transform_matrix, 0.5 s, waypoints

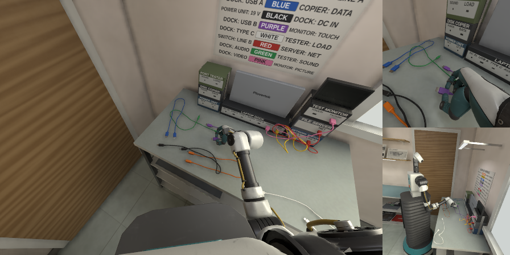R 497 -190 836, 8 49 -87, 99 -16 0, 4, tips 18 33 107, 19 60 109, 7 45 63, -10 42 56, -22 42 51. Base. Head -6 51. Camera 73 -12 1493, 62 -7 -78, -11 -99 0
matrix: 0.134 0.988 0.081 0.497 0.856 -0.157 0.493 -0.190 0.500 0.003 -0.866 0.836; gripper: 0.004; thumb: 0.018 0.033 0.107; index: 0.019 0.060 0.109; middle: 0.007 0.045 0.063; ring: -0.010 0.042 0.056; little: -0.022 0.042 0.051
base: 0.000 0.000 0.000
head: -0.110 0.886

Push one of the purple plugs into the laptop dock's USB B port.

matrix: 0.290 0.942 0.169 0.507 0.815 -0.336 0.473 -0.249 0.502 0.001 -0.865 0.866; gripper: 0.000; thumb: 0.020 0.053 0.094; index: 0.023 0.040 0.095; ring: -0.011 0.043 0.056; little: -0.022 0.042 0.050
